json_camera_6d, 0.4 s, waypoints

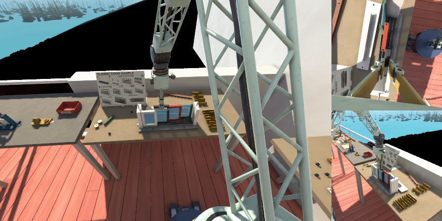R -30 -41 867, -1 73 69, 8 69 -72, 15. Base. Camera 782, 0 -72 -69
{"arm": {"position": [-0.030, -0.041, 0.867], "rotation": [0.997, -0.049, 0.060, 0.078, 0.686, -0.723], "gripper": 0.015}, "base": [0.000, 0.000, 0.000]}

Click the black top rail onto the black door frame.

{"arm": {"position": [-0.030, -0.037, 0.871], "rotation": [0.997, -0.051, 0.057, 0.076, 0.687, -0.722], "gripper": 0.000}, "base": [0.000, 0.000, 0.000]}
